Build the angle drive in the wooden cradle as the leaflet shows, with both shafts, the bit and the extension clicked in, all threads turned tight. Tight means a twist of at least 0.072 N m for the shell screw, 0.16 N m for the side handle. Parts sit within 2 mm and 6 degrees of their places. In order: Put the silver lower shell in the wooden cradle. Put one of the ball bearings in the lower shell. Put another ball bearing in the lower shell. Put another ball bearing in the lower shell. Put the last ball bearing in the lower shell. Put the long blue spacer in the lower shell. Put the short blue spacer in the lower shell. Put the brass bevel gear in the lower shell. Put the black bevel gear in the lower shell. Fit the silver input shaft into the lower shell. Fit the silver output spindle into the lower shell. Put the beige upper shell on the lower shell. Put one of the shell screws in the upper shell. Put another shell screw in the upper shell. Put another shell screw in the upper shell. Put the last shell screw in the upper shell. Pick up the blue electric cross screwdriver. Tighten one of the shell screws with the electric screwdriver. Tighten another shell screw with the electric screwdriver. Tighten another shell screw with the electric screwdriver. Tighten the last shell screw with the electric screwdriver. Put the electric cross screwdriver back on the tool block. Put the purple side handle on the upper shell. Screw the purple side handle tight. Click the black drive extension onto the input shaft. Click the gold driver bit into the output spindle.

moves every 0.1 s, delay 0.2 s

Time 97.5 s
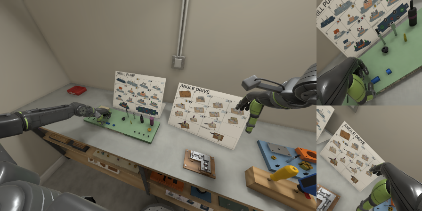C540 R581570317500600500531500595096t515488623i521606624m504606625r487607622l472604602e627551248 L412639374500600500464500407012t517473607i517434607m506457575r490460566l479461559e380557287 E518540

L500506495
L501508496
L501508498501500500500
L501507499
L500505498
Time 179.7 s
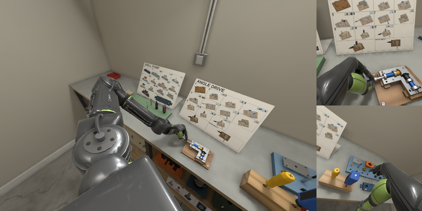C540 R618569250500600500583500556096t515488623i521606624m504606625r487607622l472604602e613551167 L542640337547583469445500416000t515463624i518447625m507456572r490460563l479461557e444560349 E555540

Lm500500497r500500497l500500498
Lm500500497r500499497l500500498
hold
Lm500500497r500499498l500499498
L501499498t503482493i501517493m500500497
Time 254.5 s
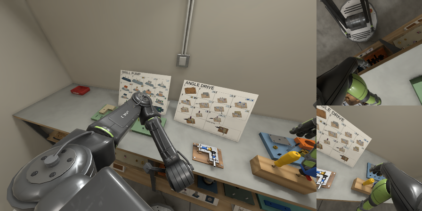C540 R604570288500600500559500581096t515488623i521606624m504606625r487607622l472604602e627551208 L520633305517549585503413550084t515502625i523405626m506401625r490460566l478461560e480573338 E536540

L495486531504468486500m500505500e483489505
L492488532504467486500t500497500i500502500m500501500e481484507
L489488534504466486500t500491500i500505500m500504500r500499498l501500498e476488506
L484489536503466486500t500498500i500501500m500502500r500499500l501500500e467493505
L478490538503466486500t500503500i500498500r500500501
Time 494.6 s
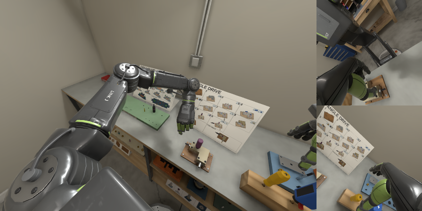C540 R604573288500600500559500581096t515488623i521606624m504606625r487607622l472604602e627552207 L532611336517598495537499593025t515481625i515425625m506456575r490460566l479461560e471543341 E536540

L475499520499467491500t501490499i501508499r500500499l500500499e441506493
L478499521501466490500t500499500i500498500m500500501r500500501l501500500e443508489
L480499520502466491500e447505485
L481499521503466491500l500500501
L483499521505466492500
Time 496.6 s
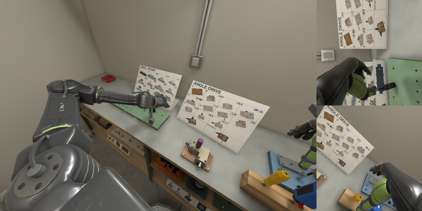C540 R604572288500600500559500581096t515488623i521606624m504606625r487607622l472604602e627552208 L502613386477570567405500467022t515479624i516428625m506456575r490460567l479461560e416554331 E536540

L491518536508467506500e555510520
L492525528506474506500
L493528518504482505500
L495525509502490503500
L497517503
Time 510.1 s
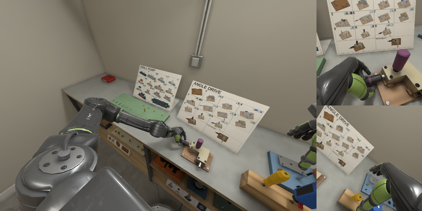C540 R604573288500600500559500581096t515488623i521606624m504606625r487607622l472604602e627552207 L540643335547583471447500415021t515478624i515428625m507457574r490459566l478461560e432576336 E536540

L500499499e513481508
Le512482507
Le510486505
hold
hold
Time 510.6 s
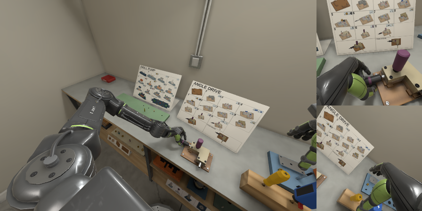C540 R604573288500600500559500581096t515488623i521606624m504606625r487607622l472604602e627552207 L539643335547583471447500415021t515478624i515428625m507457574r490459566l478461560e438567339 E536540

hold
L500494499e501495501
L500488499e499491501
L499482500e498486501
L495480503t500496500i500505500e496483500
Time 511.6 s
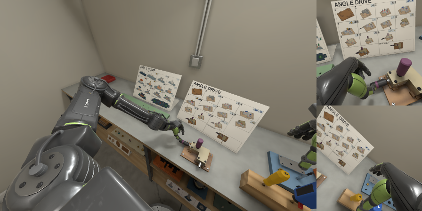C540 R604573288500600500559500581096t515488623i521606624m504606625r487607622l472604602e627552207 L534633341541587474446501416015t515475624i515432625m507457574r490459566l478461560e434554339 E536540

L463494540519508527500t500498500i500501500m499500500e493497497
L463495539521508528500t501495499i501506499m500500499l501500499e494505498
L464496538522508528500t500501500i500499500m500500501l501500500e498508500
L463498538523507527500t500496499i500505499m500500499l500500499e502505501
L464498538524507526500t499501501i499497501m500500501l500500501e501507501
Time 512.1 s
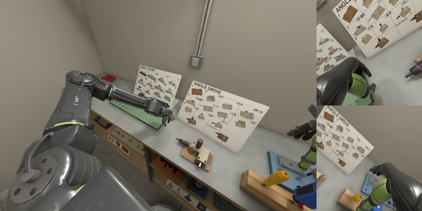C540 R604572288500600500559500581096t515488623i521606624m504606625r487607622l472604602e627553208 L514630364499600501436501423009t515471624i516436625m506457574r490459566l479461559e429549337 E536540

L463499539525508525500e499510500
L461498540524508523500e493513498
L460500540522506520500t500501500i500499500
L461502539519505517500
L467505533514504512500e493512496
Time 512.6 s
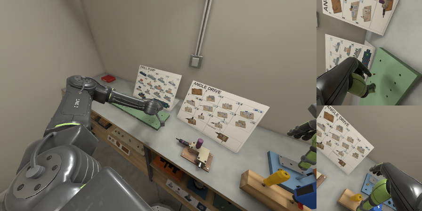C540 R604573288500600500559500581096t515488623i521606624m504606625r487607622l472604602e627553207 L492629387459579545426500433010t515471624i515435626m506457574r490459566l479461560e427554336 E536540

L474508526510503507500e495512497
L484511516505502504500e499509499
L492510507
L498506501
hold
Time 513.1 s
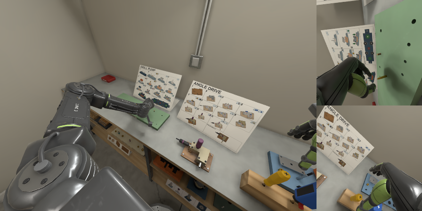C540 R604572288500600500559500581096t515488623i521606624m504606625r487607622l472604602e627552207 L476633405449557564422500438011t515472624i515435625m506457575r490459566l479461560e424560334 E536540

hold
hold
hold
L501504499
L501509498501500499500
L501513497
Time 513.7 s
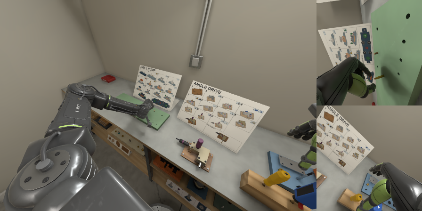C540 R604572288500600500559500581096t515488623i521606624m504606625r487607622l472604602e627553207 L476634405449557564422500438011t515472624i515435625m506457575r490459566l479461560e424560335 E536540

L500513498501499500500
L500512498
L500509499
L500504499
hold
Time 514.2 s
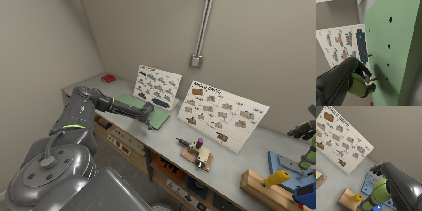C540 R604572288500600500559500581096t515488623i521606624m504606625r487607622l472604602e627552207 L476641404449557564422501437011t515472624i515435625m506457575r490459566l479461560e427564336 E536540

hold
Lt500495500i500505500
hold
Li500506500
Lt500496500i501506500
Lt500496500i501506500
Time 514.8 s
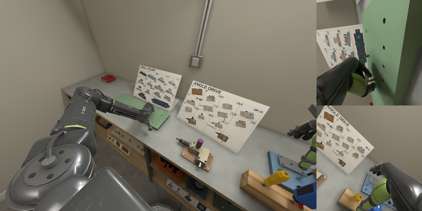C540 R604572288500600500559500581096t515488623i521606624m504606625r487607622l472604602e627552207 L476642404449557564422501437005t515468624i515439626m506457575r490459566l479461560e427565336 E536540

Lt500496500i501506500
Lt500496500i501506499
Lt500499500i500503499
Lt501494498i501506497m500500498r500500499l500500499
Lt501490496i501510496m500500497r500500497l500500497
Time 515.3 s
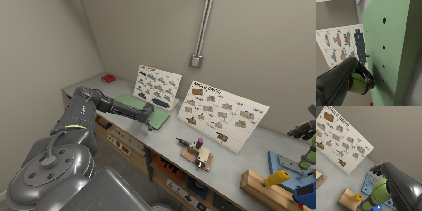C540 R604572288500600500559500581096t515488623i521606624m504606625r487607622l472604602e627552207 L476642404449557564422501437000t515464625i516445626m506457575r490459566l479461560e427565336 E536540

Lm500500497l501500497
Li502510497m500500497r500500497
Lm500500497r500500497l501499498
Lm500500497l501500498
Lm500500497r500500497l500500498
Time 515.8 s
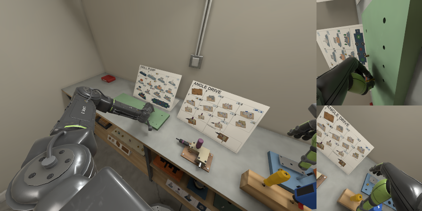C540 R604572288500600500559500581096t515488623i521606624m504606625r487607622l472604602e627553207 L476642404449557564422501437000t515463624i516446626m506457571r490459563l479461557e427565336 E536540

L500497498m500500497l500500498
L500494498m500500497r500499497l500500498
L500490499
L500488499m500499497r500499498l500499498
L500487496
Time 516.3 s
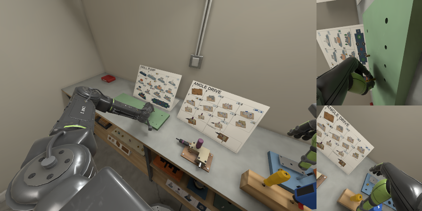C540 R604572288500600500559500581096t515488623i521606624m504606625r487607622l472604602e627552207 L476641404449557564422501437000t515463624i517446626m506457566r490459558l479460553e427564336 E536540

L501484490500501500500
L503484480498505501500m500499499r499499499l500499499
L505488466494513501500
L506493456491522502500
L507496452488528504500
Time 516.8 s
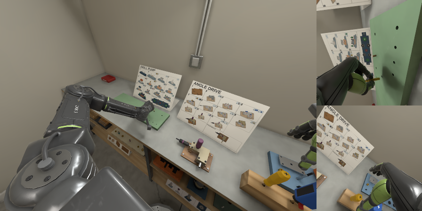C540 R604573288500600500559500581096t515488623i521606624m504606625r487607622l472604602e627552207 L477634398452558566419499442000t515463624i517446626m506455563r490458556l478459551e422561334 E536540

L508497453487531506500
L509498455487533508500
L509499460488533509500
L510500465490531509500
L510500468491530509500
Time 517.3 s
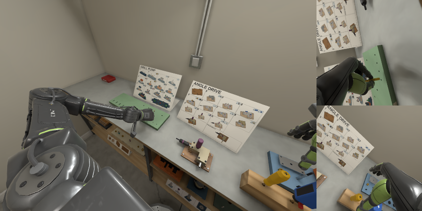C540 R604572288500600500559500581096t515488623i521606624m504606625r487607622l472604602e627553208 L483633375482569570402482493000t515463624i517446626m506455563r490458556l478458551e405557322 E536540

L510499468492530510500
L512499468493531511500e505498504
L513500468495533513500e510499510
Re501501501 L513500469496533514500e515498515
L514499469498533515500
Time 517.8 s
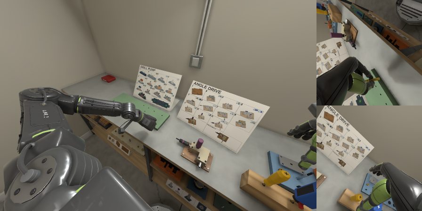C540 R604572288500600500559500581096t515488623i521606624m504606625r487607622l472604602e627552208 L489633356507578563423464553000t515463624i517446626m506455563r490458556l478458551e404555320 E536540

L515500470500533515500
L516501471502533515500
L517500471503533514500
L517500472505533514500e540490524
L517500473506532513500e542490522
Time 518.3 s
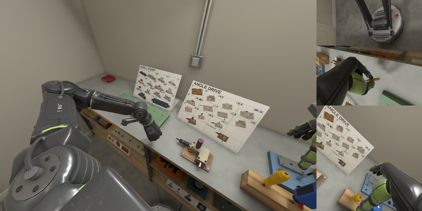C540 R604573288500600500559500581096t515488623i521606624m504606625r487607622l472604602e627553208 L498634340522581555479449583000t515463624i517446626m506455563r490458556l478458551e417553331 E536540

L518500473508532512500e547492520
L519501473510532511500e548493518
L521499474511532509500t502491498i501510496r500499500e552493515
L521501474512532508500e553495512
L522501475512532506500e554497507
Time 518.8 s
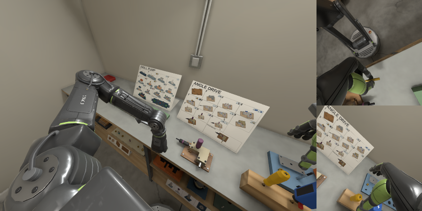C540 R604572288500600500559500581096t515488623i521606624m504606625r487607622l472604602e627553208 L507635328535578551534439571000t515463624i517446626m506455563r490458556l478458551e436549340 E536540

L523501474513533505500e557498503
L524501474514532503500e557499499
L527501474514532501500e556501495
L529502474514532499500
L532503473514532498500
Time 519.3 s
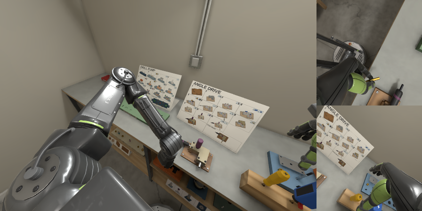C540 R604573288500600500559500581096t515488623i521606624m504606625r487607622l472604602e627553208 L520636314557571542569431522000t516463624i516447625m506455563r490457556l478458551e465548343 E536540

L535504472514531497500
L537506472512528495500e542518484
L533509475508521496500e524531489
L526511480504512497500e511537493
L517511488502505498500e506529495
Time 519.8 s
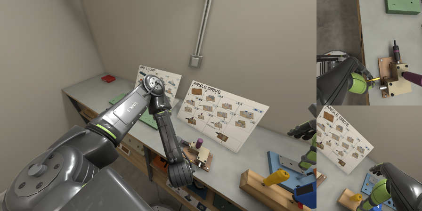C540 R604573288500600500559500581096t515488623i521606624m504606625r487607622l472604602e626553208 L540638298578559520562429467000t516463624i516447625m506455563r490457556l478458551e493553336 E536540

L508510494e503520496
L502505497500500500500e500511498
L500501499
hold
hold
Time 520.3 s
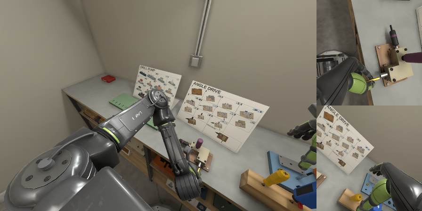C540 R604573288500600500559500581096t515488623i521606624m504606625r487607622l472604602e627553208 L547643293580558515559429460000t516463624i516447625m506455563r490457556l478458551e497566333 E536540

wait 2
L498499500
L497500501
hold
L499499500
hold
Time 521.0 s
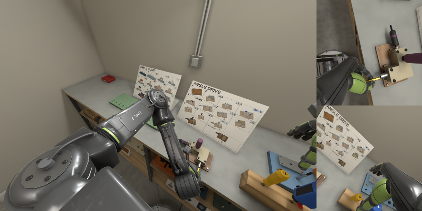C540 R604573288500600500559500581096t515488623i521606624m504606625r487607622l472604602e627553208 L547643294580558515558429460000t516463624i516447625m506455563r490457556l478458551e496566333 E536540

hold
L499500501498500501500
L499500503495500503500e490499505
L499499504495499503500e487502506
L500499503497499502500e489507504
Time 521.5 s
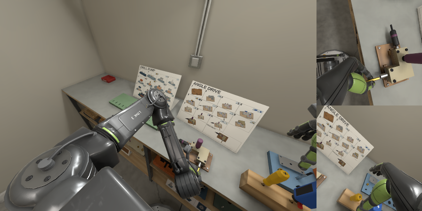C540 R604573288500600500559500581096t515488623i521606624m504606625r487607622l472604602e626553208 L547644294579560514560429463000t516463624i516447625m506455563r490457556l478458551e494566334 E536540

L501500503499500501500
L500500503
L500499502t501490497
hold
L499499500
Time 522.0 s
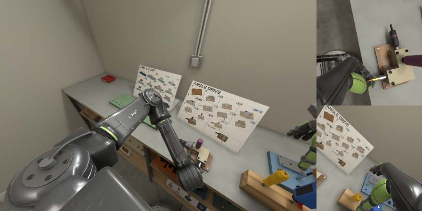C540 R604573288500600500559500581096t515488623i521606624m504606625r487607622l472604602e627553208 L547644296578562512562430465000t516463624i516447625m506455563r490457556l478458551e491567335 E536540

hold
hold
L500499501
L501499502
L501499503
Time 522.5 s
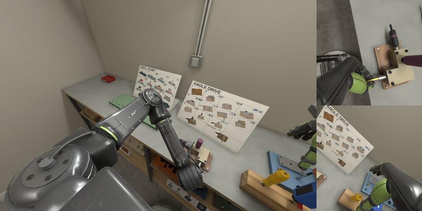C540 R604573288500600500559500581096t515488623i521606624m504606625r487607622l472604602e627553208 L548644296578562512562430465000t515463624i516447625m506455563r490457556l478458551e491567335 E536540

L501499504
L501499503
hold
hold
hold
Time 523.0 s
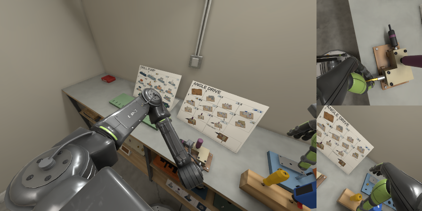C540 R604573288500600500559500581096t515488623i521606624m504606625r487607622l472604602e627553208 L548644297578562512562430465000t514463624i516446626m506455563r490457556l478458551e491567336 E536540

L500498502
hold
L500498502
hold
hold
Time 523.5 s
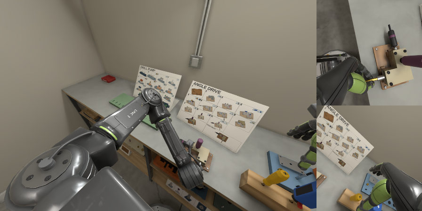C540 R604573288500600500559500581096t515488623i521606624m504606625r487607622l472604602e627553208 L548644297578562512562430465000t514462624i516446626m506455563r490457556l478458551e491567336 E536540

hold
L500500502
L500501501
L501501501
hold
L500500500
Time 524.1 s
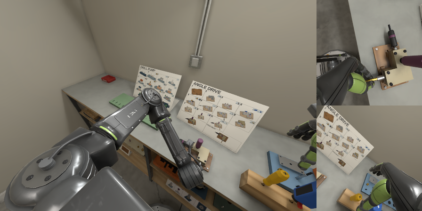C540 R604573288500600500559500581096t515488623i521606624m504606625r487607622l472604602e627553208 L549644297578562512562430465000t514463624i516446626m506455563r490457556l478458551e491567336 E536540

L499500500
L499500500
hold
hold
Lt503485494i503515494m500501501
L499499500t504479491i504521490
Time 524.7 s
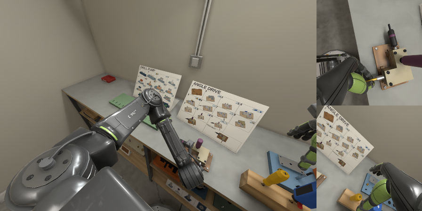C540 R604573288500600500559500581096t515488623i521606624m504606625r487607622l472604602e627553208 L549644297578562512562430465000t515463624i516446626m506455563r490457556l478458551e491567336 E536540

Lt504479491i504522490
Lm500500499
hold
hold
hold
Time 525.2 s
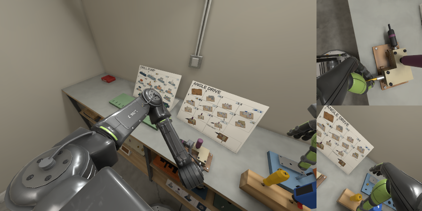C540 R604573288500600500559500581096t515488623i521606624m504606625r487607622l472604602e627553208 L549644297578562512562430465000t515461624i516446626m507455563r490457556l478458551e491567336 E536540

L500499501
L501499503
L501499504
L502499505
L503499505
L503499506
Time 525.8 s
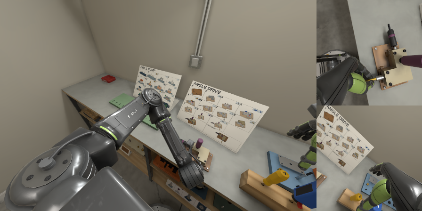C540 R604573288500600500559500581096t515488623i521606624m504606625r487607622l472604602e627553208 L549644298578562512562430465000t514461623i516446626m507455563r490457556l478458551e491567336 E536540

hold
hold
hold
L502499504499498500500t508480492i505523489
L502499504498496501500
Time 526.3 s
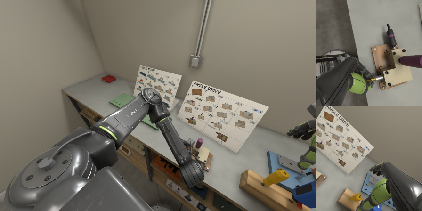C540 R604573288500600500559500581096t515488623i521606624m504606625r487607622l472604602e627553209 L550644299577562512562430465000t512461623i516446626m507455563r490457556l478458551e491566336 E536540

L502499504498495502500
L503499504497495502500
L503499504497495502500
L502499504497495502500
L502499504498496502500
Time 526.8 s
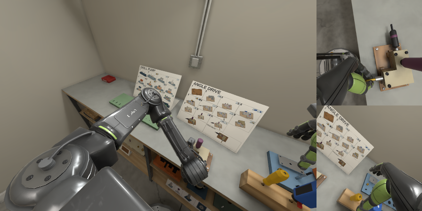C540 R604573288500600500559500581096t515488623i521606624m504606625r487607622l472604602e627553209 L550644299574566513566430473000t512461623i516446626m507455563r490457556l478458551e491566336 E536540

L502499504498497501500
Lt510480492
hold
hold
L502499505500499500500
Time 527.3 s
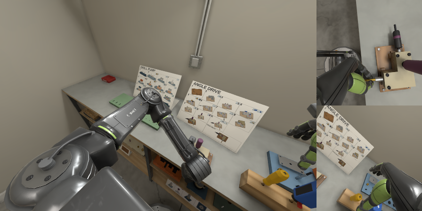C540 R604573288500600500559500581096t515488623i521606624m504606625r487607622l472604602e627553209 L550644298572568514569431479000t512461623i516446626m507455563r490457556l478458551e491566336 E536540

L502499505500498501500
L503499506500497501500
hold
L503499506499498500500
L502499505499498500500
hold
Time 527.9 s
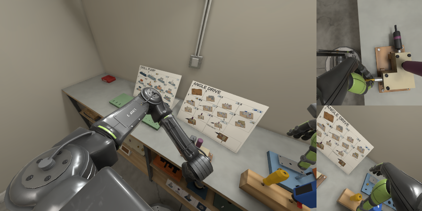C540 R604573288500600500559500581096t515488623i521606624m504606625r487607622l472604602e627553209 L550644299570569515571432481000t513461623i516446625m507455563r490457556l478458551e491566336 E536540

L502499504500499500500t510480492i504522490
hold
hold
L500499502
L499499500t508485495i502518493
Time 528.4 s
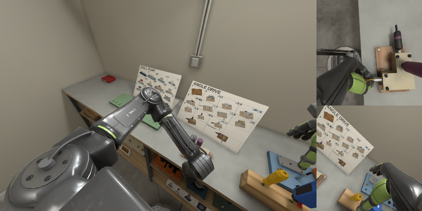C540 R604573288500600500559500581096t515488623i521606624m504606625r487607622l472604602e627553209 L551644299570570514572432483000t513461623i517446626m507455563r490457556l478458551e491566337 E536540

Lt503495499i501506498
Lt499501500i499499500
L499499501t499503500i498497500
Lt500505500i499496500
hold
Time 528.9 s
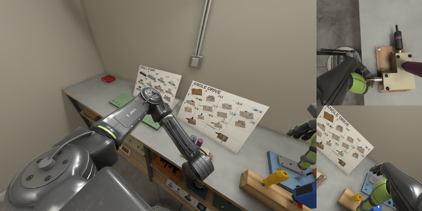C540 R604573288500600500559500581096t515488623i521606624m504606625r487607622l472604602e627553208 L550644299570570515572432484000t513462624i518445626m507455562r490457556l478458551e491566336 E536540

Lt501501500i500496500m500500502r500501502l500501501
Lt501500500i499497499m500501505r500503503l501502503
Lt502501500m500501508r500503504l501502505
Lt501501501m500500505r500501506
Lm500500503
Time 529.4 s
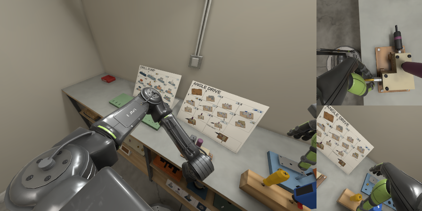C540 R604573288500600500559500581096t515488623i521606624m504606625r487607622l472604602e627553208 L550644299570570515572432483003t513466624i516440626m507456565r490459558l478460552e491566336 E536540

L498500499501501499500m500500502r500500502l500500502
L497500497t501500500m500500502r500500502
L496499495502502499500m500500502r500500502l500500502
L495499494502503498500m500500502r500500502
L495499495502503498500m499500502l501500502
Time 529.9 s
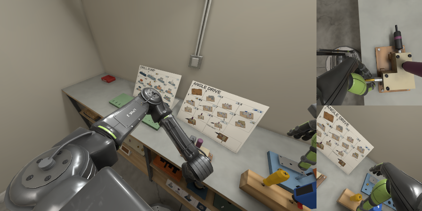C540 R604573288500600500559500581096t515488623i521606624m504606625r487607622l472604602e627553208 L550644298570569515571432482004t514467625i516439625m507457571r490460564l478461557e491566336 E536540

L495499496502502499500
Lm500500501
hold
hold
L498500500502503498500
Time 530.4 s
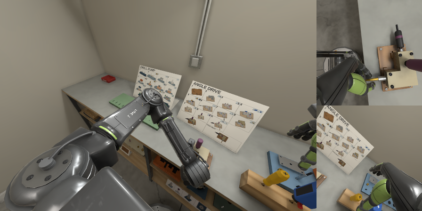C540 R604573288500600500559500581096t515488623i521606624m504606625r487607622l472604602e627553208 L548644296572567515569431477004t515467624i516439625m506457574r490460566l479461560e492567335 E536540

L498500500504505497500t500495500i500504500
L498500500504504497500
L499499500502503498500t500495500i500504500
Lt500495500i501504500
Lt500501500i501504501
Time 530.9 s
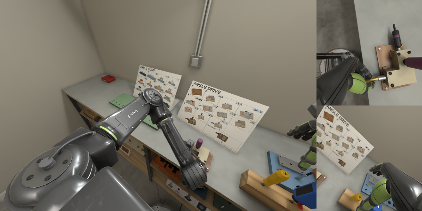C540 R604573288500600500559500581096t515488623i521606624m504606625r487607622l472604602e627553208 L548644296575565514565430471000t515464625i516441625m506457574r490460566l479461560e492567335 E536540

Lt501493498i501506498
Lt503477490i504521490m500500498r500499498l500500498
Lt505464481i507531480m500500497r500500497
Lt506462478i508534478m500500497r500500497l501500497
Lt506467480i506529481m500500497r500500497
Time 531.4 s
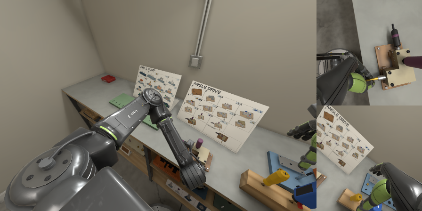C540 R604573288500600500559500581096t515488623i521606624m504606625r487607622l472604602e627553208 L548644296576564513564430470000t515461624i516445625m506457574r490460565l479461559e491567335 E536540

L496498501t509470482m500500497r500500497l501499498
Lt510472484m500500497r500500497l500500498
Lt508479489i504520488
L496497501501500500500t503492497i501507497m500500501r500500501l500500501
Lt501501500i500499500m500500502
